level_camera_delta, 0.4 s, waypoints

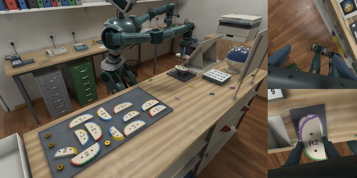R 391 453 1163, -1 100 0, -75 -1 -66, 53. L 321 358 1526, 0 100 0, -12 0 -99, 110. Base. Camera 642, -1 56 83, 100 2 0

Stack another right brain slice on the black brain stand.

R530504519500506498490 L500500500500500500500
